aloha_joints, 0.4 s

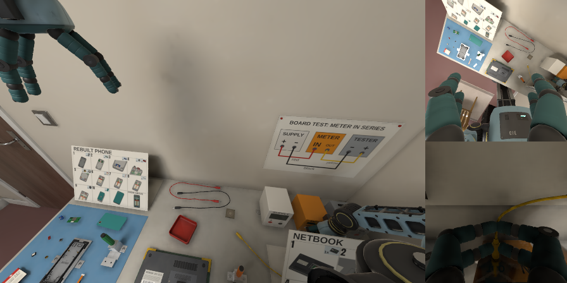R joints 61 104 -119 104 81 -32 -60, 190 -530 845, 0 0 -100, 46 89 0, 0, tips 19 -5 108, 19 7 108, -19 10 107, -19 -11 107. L joints 146 8 -123 45 -37 115 -57, 473 120 1464, 0 0 -100, 0 -100 0, 112, tips 19 66 131, 19 -66 131, -19 -66 131, -19 66 131. Torso joints 828. Base. Camera 135 -33 1542, 75 -27 -61, -34 -94 0
[2.543, 0.145, -2.146, 0.791, -0.638, 2.011, -0.999, 1.00, 0.019, 0.066, 0.131, 0.019, -0.066, 0.131, -0.019, -0.066, 0.131, -0.019, 0.066, 0.131, 1.060, 1.818, -2.076, 1.812, 1.416, -0.566, -1.055, 0.00, 0.019, -0.005, 0.108, 0.019, 0.007, 0.108, -0.019, 0.010, 0.107, -0.019, -0.011, 0.107, 0.828, 0.000, 0.000, 0.000]

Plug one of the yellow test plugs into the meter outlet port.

[2.545, 0.148, -2.146, 0.795, -0.637, 2.011, -0.998, 1.00, 0.019, 0.066, 0.131, 0.019, -0.066, 0.131, -0.019, -0.066, 0.131, -0.019, 0.066, 0.131, 1.061, 1.813, -2.073, 1.807, 1.423, -0.573, -1.059, 0.07, 0.019, -0.016, 0.109, 0.019, 0.015, 0.109, -0.019, 0.016, 0.109, -0.019, -0.016, 0.109, 0.828, 0.000, 0.000, -0.001]
